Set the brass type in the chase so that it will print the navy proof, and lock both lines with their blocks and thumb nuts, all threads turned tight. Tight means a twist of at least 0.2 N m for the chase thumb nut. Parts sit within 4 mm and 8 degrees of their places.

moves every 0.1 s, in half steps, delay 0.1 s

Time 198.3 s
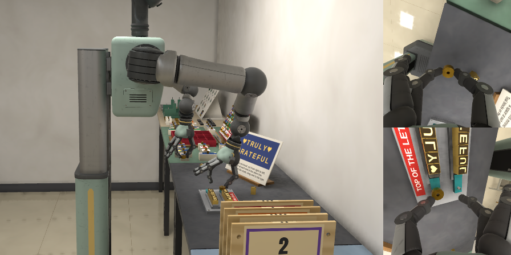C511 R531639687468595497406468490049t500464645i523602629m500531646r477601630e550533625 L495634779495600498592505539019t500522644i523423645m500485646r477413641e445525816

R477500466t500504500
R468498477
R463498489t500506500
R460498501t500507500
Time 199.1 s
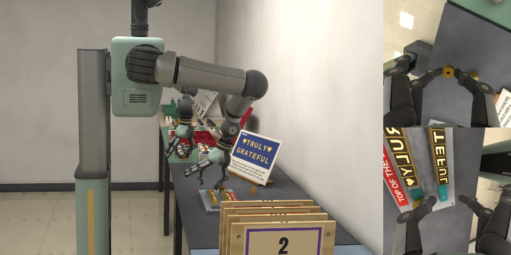C511 R520639686468595496406467490044t500469645i523602629m500531646r477601630e550536624 L494634779495600498592505539019t500522644i523423645m500485646r477413641e445525816

R504500530t500498500
R514500527
R521498520
R527496510
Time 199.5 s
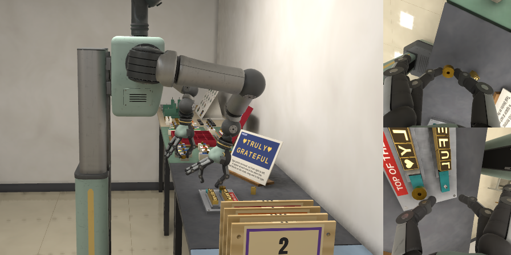C511 R522639692467594496406467490045t500468645i523602629m500531646r477601630e549535629 L494634779495600498592505539019t500522644i523423645m500485646r477413641e445525816

R530498496
R529500484
R530498474
R530498470
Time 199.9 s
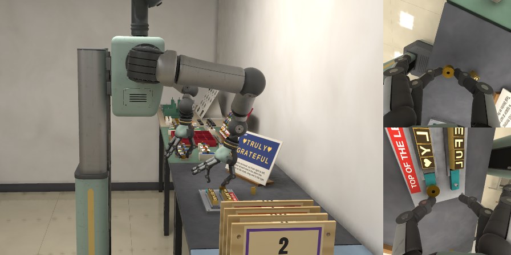C511 R529639691467594497406467490046t500468645i523602629m500531646r477601630e549534629 L494634779495600498592505539019t500522644i523423645m500485646r477413641e445525816

R520500477
R505498490
hold
hold
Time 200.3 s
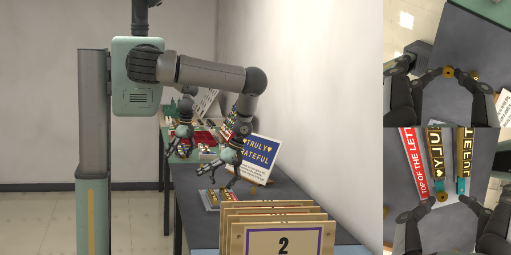C511 R533639688467594497406467490046t500467645i523602629m500531646r477601630e550533626 L495634779495600498592505539019t500522644i523423645m500485646r477413641e445525816

R498500498
hold
hold
hold
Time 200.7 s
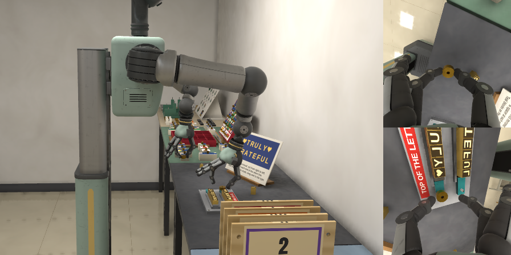C511 R533639688467594496406467490046t500467645i523602629m500531646r477601630e550533626 L494634779495600498592505539019t500522644i523423645m500485646r477413641e445525816

hold
R498502498499508490500t500504500m500497500r500501499
R498504498500518480500t500505500m500496500
R498504496500524472500t500505500m500496500
R500506496500526470500t500505500m500496500
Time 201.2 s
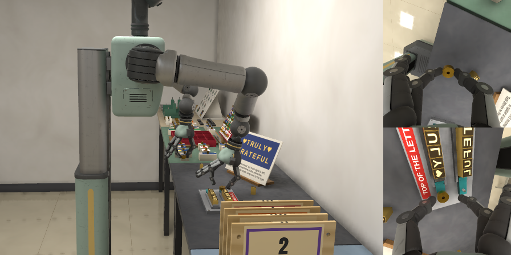C511 R533640688477597498403477499041t500470645i523602629m500528646r477601631e550533624 L494634779495600498592505539019t500522644i523423645m500485646r477413641e445525816

R500506498500522474500t500502500
R500504500500518480500t500506498i500497502m500492498r500500499
R498502500499512488500t500501500i500500499m500498500r500502498
R498500498501506492500t500504499i500501500m500496499r500502498
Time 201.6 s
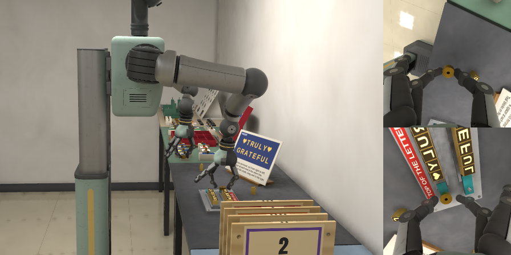C511 R534641687493600500401493513033t500474645i523601630m500524646r477600632e550534624 L494634779495600498592505539019t500522644i523423645m500485646r477413641e445525816

R498500496500502496500t500499500i500502498m500502501r500503498
Rt500499501
R498498498r500504497
Ri500501500
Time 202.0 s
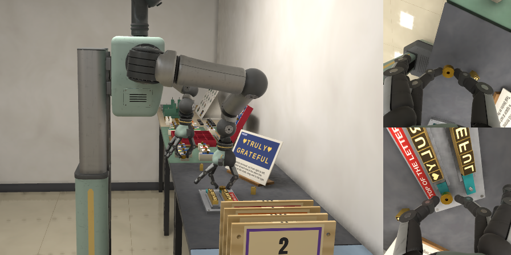C511 R534642687496600500401496516031t500475645i523602629m500523646r477601631e550534624 L494634779495600498592505539019t500522644i523423645m500485646r477413641e445525816

hold
hold
hold
R498498500
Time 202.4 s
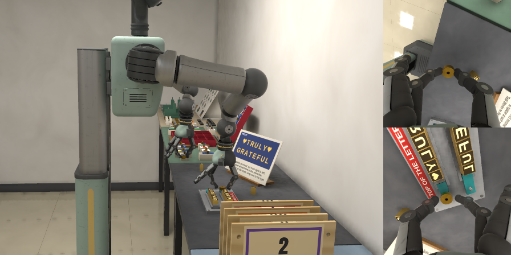C511 R534642687496600500401496516032t500474645i523603629m500524646r477601630e550534624 L494634779495600498592505539019t500522644i523423645m500485646r477413641e445525816

hold
R498498498 Lt500487495m500514495
hold
hold
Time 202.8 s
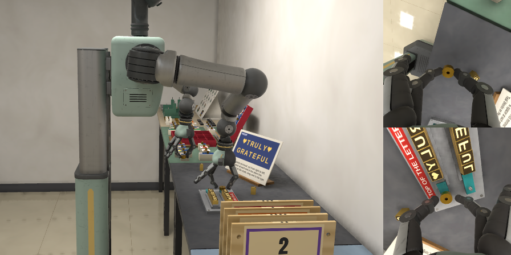C511 R534642688496600500401496516032t500474645i523603629m500524646r477601630e550534624 L494634779495600498592505539019t500521644i523423645m500485647r477413641e445525816

R498500498500502496500t500504499m500497500 Lt500489496m500516494
R498502496499502492500t500506499m500496500
Rt500506500
R500498498500498498500t500505500m500496500
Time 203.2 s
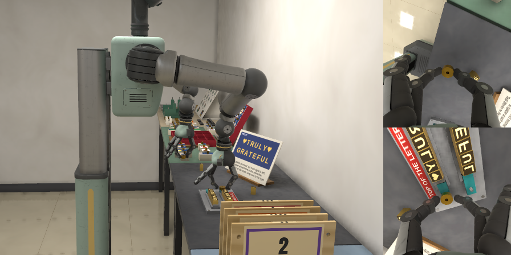C511 R534642687500600500401500517025t500478645i523603629m500521646r477601630e550534625 L494634779495600498592505539019t500520644i523423645m500484647r477413641e445525816

Rt500499500m500496500
R498500498t500499500m500496500
Rt500504499m500496499r500501499
Rt500509497i500497502m500490496r500499501
Rt500514496i500494505m500483493r500495504
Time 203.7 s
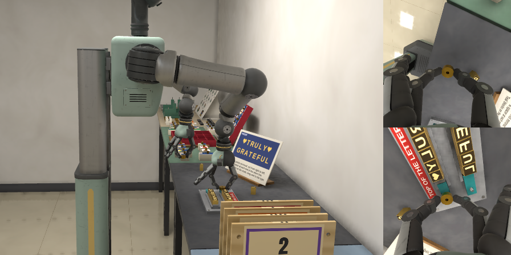C511 R534642687500600500401500516021t500479645i523603629m500518646r477601631e550534625 L494634779495600498592505539019t500520644i523423645m500484647r477413641e445525816

R498498498t500513495i500492507m500482492r500493506
R498498498500502500500t500515494i500494505m500478490r500493506
R498498498500516500500t500522490i500496503m500468483r500494505
R498498498500530500500t500523489i500496503m500466481
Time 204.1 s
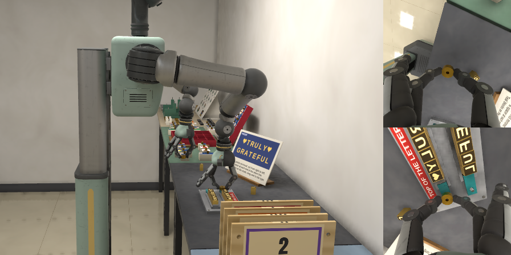C511 R534642687500600500402500518019t500481644i523593637m500517646r477594636e550534625 L494634779495600498592505539019t500520644i523423645m500484647r477413641e445525816

R498498498500536500500t500524489i500497502m500466481r500497502
R498496498500536498500r500498501e500504498 Lm500517493
R498496498500536498500r500498501
R498498498500536500500i500498501r500497502
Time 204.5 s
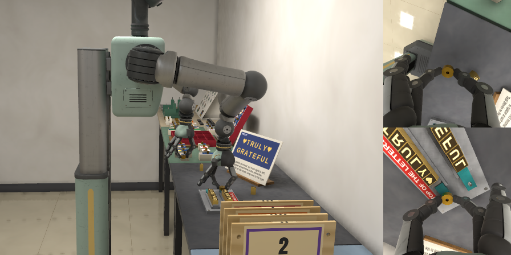C511 R534642687500600500410500543018t500482644i523589640m500517646r477589640e550536625 L494634779495600498592505539019t500520644i523423645m500484647r477413641e445525816

R498498498502536500500r500495503
R498496498502536500500i500497502
R498498498500538500500i500497502r500498501
R498498498500538500500r500498501
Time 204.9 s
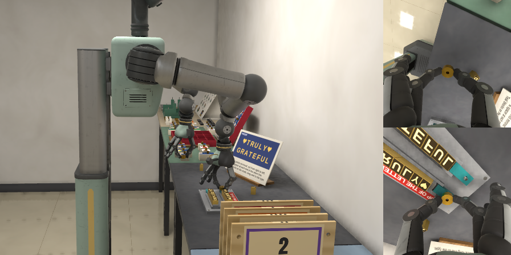C511 R534642687500600500428500569018t500482644i523587641m500517646r477585642e549539623 L494634779495600498592505539019t500520644i523423645m500484647r477413641e445525816

R498496498500536498500i500499500r500498501
R498496498500536498500e500500500
R498498498500536500500i500499500r500498501e502490506
R498498498500536500500i500497502e501488510
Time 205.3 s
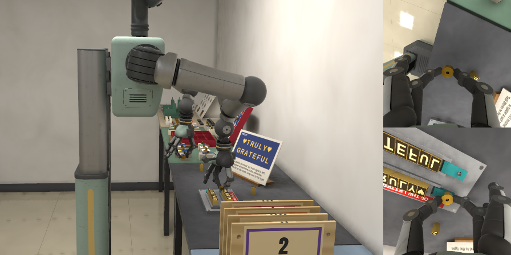C511 R534642687500600500447500585018t500482644i523585642m500517646r477583643e549540622 L494634779495600498592505539019t500520644i523423645m500484647r477413641e445525816

R498496498500536500500i500496502r500498501
R498496498500538500500
R498498498500538500500
R498498498500536500500i500498501r500499500e500502498
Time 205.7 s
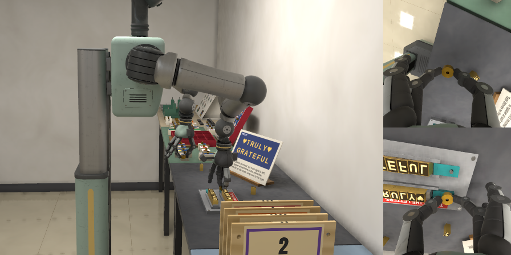C511 R534642687500600500472500596018t500482644i523581644m500517646r477582644e549540623 L494634779495600498592505539019t500520644i523423645m500484647r477413641e445525816

R498496498500526500500
R498496498500516498500e500496506
R498498498500496500500i500499500r500497501
hold
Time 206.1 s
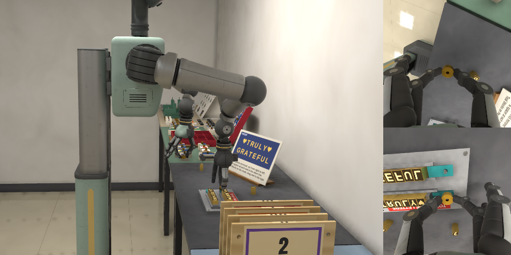C511 R534642687500600500487500599018t500482644i523579645m500517646r477580644e549540623 L495634779495600498592505539019t500520644i523423645m500484647r477413641e445525816

R498498498
Ri500499500
hold
R498498498500504500500 Lt500490497m500518492
R498498498500516498500
R498498500502524498500e500500502
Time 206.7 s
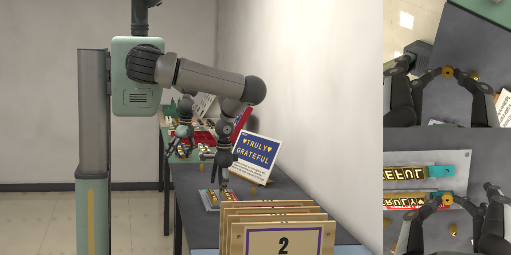C511 R534642687500600500485500599018t500482644i523578645m500517646r477578645e549540623 L494634779495600498592505539019t500520644i523423645m500484647r477413641e445525816

hold
R498498500500506500500
hold
hold
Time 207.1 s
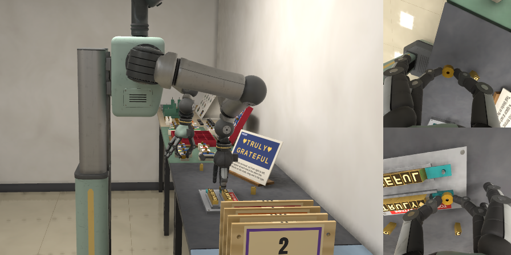C511 R534642687500600500495500600018t500481644i523578645m500517646r477578645e549540623 L494634779495600498592505539019t500521644i523423645m500485647r477413641e445525816

R498498500500510500500
R498498500500516500500
R498498498500512500500
hold
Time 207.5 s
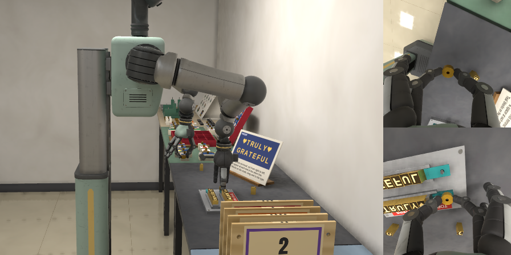C511 R534642687500600500500500600018t500481644i523578645m500517646r477578645e549540623 L494634779495600498592505539019t500521644i523423645m500485647r477413641e445525816

hold
R498498500502518500500
R498498500502530500500e502494502
R498498500500522500500
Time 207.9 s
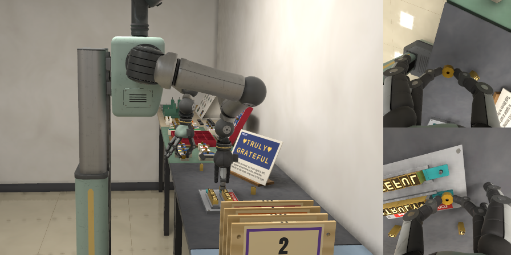C511 R534642687500600500510500600018t500481644i523578645m500517646r477578645e549540622 L494634779495600498592505539019t500521644i523423645m500485647r477413641e445525816

hold
hold
hold
R498498500500504498500t500519492m500474488
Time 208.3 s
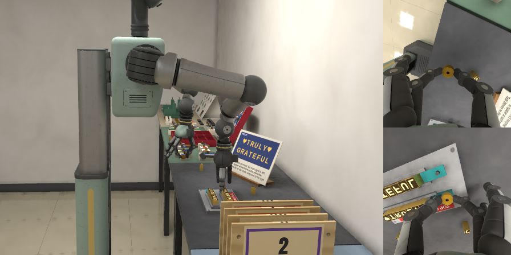C511 R534642687500600500515500599018t500481644i523578645m500517646r477578645e549540623 L494634779495600498592505539019t500521644i523423645m500485647r477413641e445526816

Rt500506498m500490497
Rt500499500m500500501
Rm500501500
R498496498
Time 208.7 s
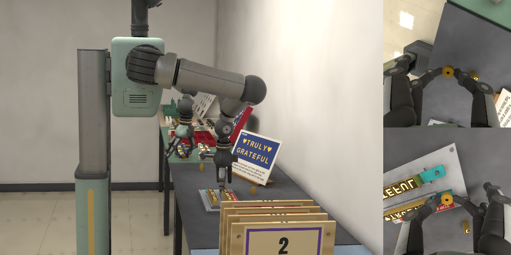C511 R534642688501600500516500599022t500479645i523578645m500519647r477578645e549540623 L494634779495600498592505539019t500521644i523423645m500485647r477413641e445525816

R498494498502500500500t500500499m500501499
R498486498t500498499m500502499
R500478498500500500500t500498499m500503499
R500472498m500502500e506466504
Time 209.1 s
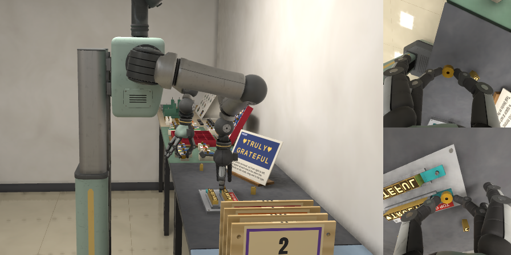C511 R534640688500600501516499599025t500478644i523578645m500520646r477578645e549539622 L494634779495600498592505539019t500521644i523423645m500485647r477413641e445526816

R498472498i500512494m500502501r500512494e505458512
R498480496t500498501i500514492r500517491e503468508
Ri500517490m500501501r500519488e500492504
Ri500515490
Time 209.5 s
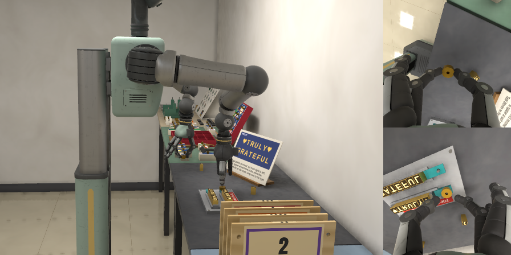C511 R534635688500600500516500599029t500476644i523588639m500523646r477591638e550532624 L494634779495600498592505539019t500521644i523423645m500485647r477413641e445525816

R498500498i500511492r500507494
R498498496t500498500i500506495m500502500r500506495 L498498494
R500482480t500495500m500505500 L504498476500494500500
R501466456t500493500i500503498m500507500 L512498453500488500500
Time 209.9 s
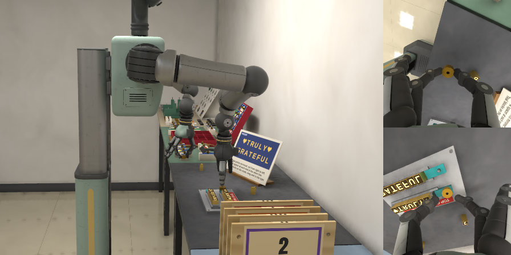C511 R534634686500600500516500599034t500473645i523600631m500525647r477600632e551531622 L495634777495600498591505540019t500521644i523423645m500485647r477413641e447525816

R504446428502500500500r500503497 L522498421500484500500
R505434406i500502498e505432408 L530498396500478500500
R505442390502500500500 L534498378500472500500
R505458384502500500500r500503497e483444386 L534500372500470500500
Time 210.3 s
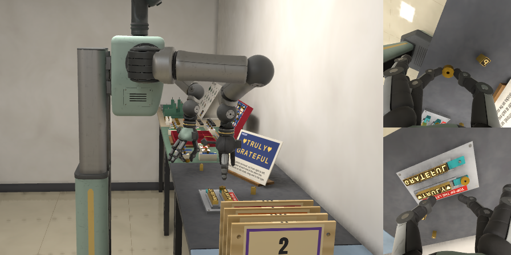C511 R535623670501600501516499599044t500468645i523602629m500530647r477600631e552523608 L500634760495600497585505552019t500521644i523423645m500485647r477413641e463527815

R503478384e473464384 L536500370500470500500e657526440
R505490382500500500500e463482379 L536500370500470498500e659520416
R505498384502500500500e450502372 L536500368500470498500
R503502382e436512369 L534502366500470500500
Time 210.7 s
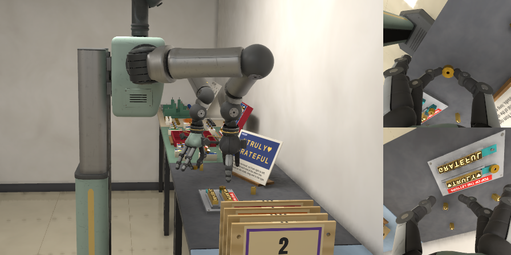C511 R537619645501600503516497599045t500468645i523603629m500530647r477600631e546514581 L509635731497600497572505570019t500521644i523423645m500485647r477413641e497532802

R503500382e425510378 L536500368500470500500
R503500384500500498500e414504387 L534502372500470500500
R503502390e409502401 L532502378498470500500e576508379
R503502404502500500500e414506421 L528500392498474500500e559494390
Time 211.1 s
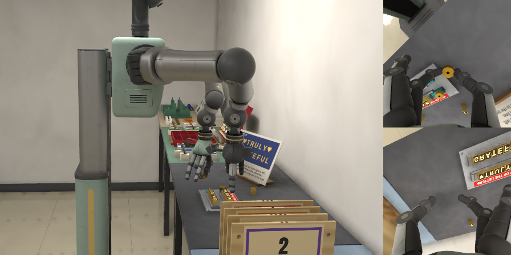C511 R538620620501600505516495599045t500468645i523603629m500530647r477601631e529517553 L517635703497600496554505584019t500521644i523423645m500485647r477413641e523538776

R502502424 L525500416498480500500e539498413
R502502448 L516500443500486500500e522502444
R502500476 L506500472
L500500494498498498500
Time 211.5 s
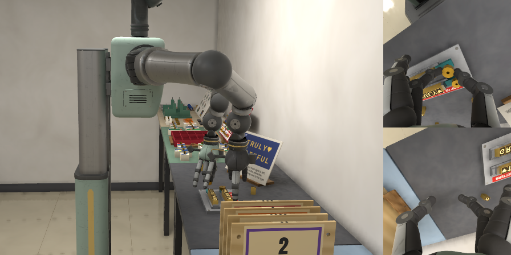C511 R539620604501600506516494599045t500468645i523603629m500530647r477601631e512518539 L522636686497600496542504591019t500521644i523423645m500485647r477413641e533538756

R498498504
L498498504
hold
hold
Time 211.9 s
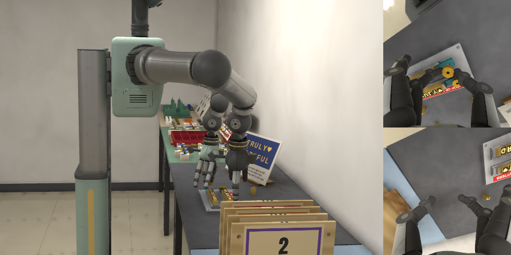C511 R539620604501600505516495599045t500468645i523603629m500530647r477601631e512518539 L522636686498600495542505591019t500521644i523423645m500485647r477413641e533538756

L498498502
R498498504 L498498504
hold
hold
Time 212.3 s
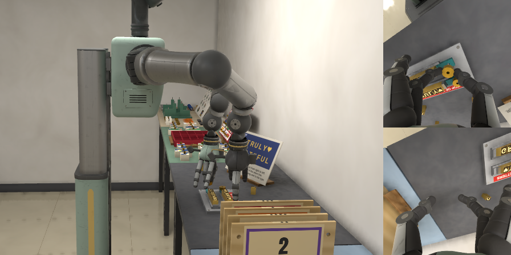C511 R539620604501600505516495599045t500468645i523603629m500530647r477601631e513518539 L522636686498600495542505591019t500521644i523423645m500485647r477413641e533538756

hold
hold
L498510502498494500500
L498522502496490500500
L498522502
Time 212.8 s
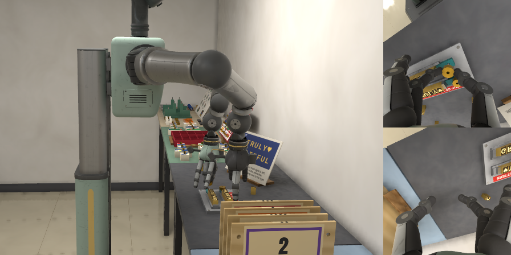C511 R539620604501600505516495599045t500468645i523603629m500530647r477601631e512518539 L522637686498600495540505591019t500521644i523423645m500485647r477413641e532538757

L498514502
hold
hold
L498498502
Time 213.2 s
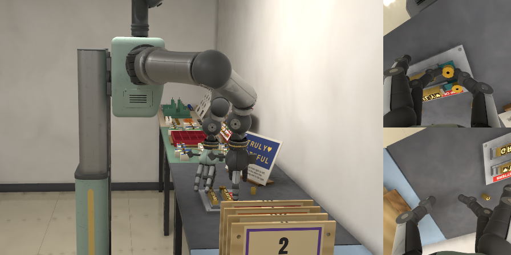C511 R539620605501600505516495599045t500468645i523603629m500530647r477601631e513518539 L522640686498600494538506592019t500521644i523423645m500485647r477413641e531541757

hold
hold
L498500502
L498504502
hold
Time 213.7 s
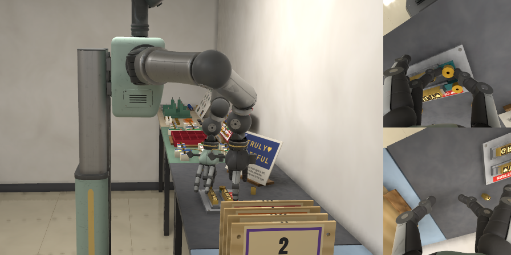C511 R539620604501600505516495599045t500468645i523603629m500530647r477601631e512518539 L522640686499600494538506592019t500521644i523423645m500485646r477413641e531541757

hold
L498500502
L498498502
L498496502
L498494502
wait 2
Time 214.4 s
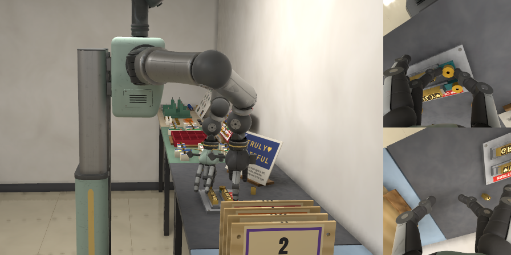C511 R539620604501600505516495599045t500468645i523603629m500530647r477601631e513518539 L522640686499600494538506592019t500521644i523423645m500485647r477413641e531541757

L498498502
L498500502500498498500
hold
L498500500500500500500
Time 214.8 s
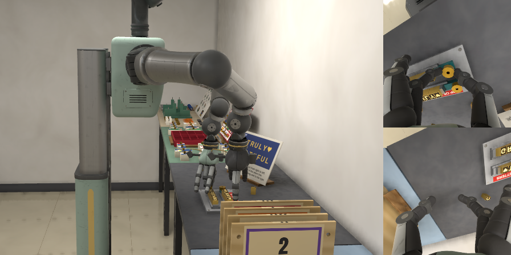C511 R539620605501600505516495599045t500468645i523603629m500530647r477601631e512518539 L522640686499600494537506593019t500521644i523423645m500485646r477413641e531541757

hold
L498498502
hold
hold
hold
